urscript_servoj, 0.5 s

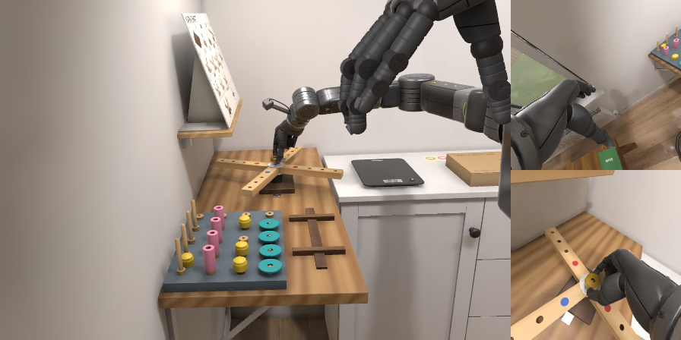R joints 94 73 -94 81 -127 72 -82, 536 -594 100, 28 6 -96, 22 -98 0, 19, tips 13 24 124, 15 71 126, 7 45 63, -11 42 56, -22 42 51. L joints 11 127 32 102 121 -80 30, 365 328 443, 0 0 -100, -100 0 0, 96, tips 15 12 123, 21 -106 124, 4 -106 125, -13 -107 122, -28 -104 102. Torso joints 263. Base. Camera 472 685 526, 10 -93 -34, -100 -8 -5
servoj([1.6485, 1.2749, -1.6376, 1.4195, -2.2182, 1.2530, -1.4235]) # right
rq_move(205) # right
set_thumb([0.013, 0.024, 0.124]) # right
set_index([0.015, 0.071, 0.126]) # right
set_middle([0.007, 0.045, 0.063]) # right
set_ring([-0.011, 0.042, 0.056]) # right
set_little([-0.022, 0.042, 0.051]) # right
servoj([0.1856, 2.2253, 0.5625, 1.7845, 2.1037, -1.4022, 0.5157]) # left
rq_move(0) # left
set_thumb([0.015, 0.012, 0.123]) # left
set_index([0.021, -0.106, 0.124]) # left
set_middle([0.004, -0.106, 0.125]) # left
set_ring([-0.013, -0.107, 0.122]) # left
set_little([-0.028, -0.104, 0.102]) # left
set_torso([0.263])
set_base([0.000, 0.000, 0.0000])

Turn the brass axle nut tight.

servoj([1.6557, 1.2670, -1.6364, 1.3649, -2.1695, 1.1825, -1.6955]) # right
rq_move(140) # right
set_thumb([0.015, 0.006, 0.124]) # right
set_index([0.015, 0.088, 0.126]) # right
set_middle([0.007, 0.044, 0.070]) # right
set_ring([-0.010, 0.040, 0.062]) # right
set_little([-0.022, 0.040, 0.056]) # right
set_base([0.000, 0.000, 0.0002])
